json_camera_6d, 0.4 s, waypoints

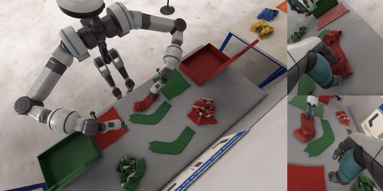R -188 237 1015, 7 42 90, 98 -20 2, 40, tips 21 28 153, 30 88 154, 6 88 154. L 104 -14 1262, 6 44 90, 70 -66 28, 37, tips 22 -29 153, 30 -87 155, 6 -87 155. Base. Camera 1988, -7 -42 -90
{"right": {"position": [-0.188, 0.237, 1.015], "rotation": [-0.187, -0.884, 0.429, 0.980, -0.198, 0.019], "gripper": 0.040, "thumb": [0.021, 0.028, 0.153], "index": [0.030, 0.088, 0.154], "middle": [0.006, 0.088, 0.154]}, "left": {"position": [0.104, -0.014, 1.262], "rotation": [-0.717, -0.606, 0.346, 0.695, -0.662, 0.281], "gripper": 0.037, "thumb": [0.022, -0.029, 0.153], "index": [0.030, -0.087, 0.155], "middle": [0.006, -0.087, 0.155]}, "base": [0.000, 0.000, 0.000]}

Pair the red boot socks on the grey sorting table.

{"right": {"position": [-0.188, 0.237, 1.015], "rotation": [-0.187, -0.884, 0.429, 0.980, -0.198, 0.019], "gripper": 0.040, "thumb": [0.021, 0.028, 0.153], "index": [0.030, 0.088, 0.154], "middle": [0.006, 0.088, 0.154]}, "left": {"position": [0.104, -0.012, 1.266], "rotation": [-0.716, -0.606, 0.346, 0.695, -0.662, 0.281], "gripper": 0.038, "thumb": [0.022, -0.030, 0.153], "index": [0.030, -0.087, 0.155], "middle": [0.006, -0.087, 0.154]}, "base": [0.000, 0.000, 0.000]}
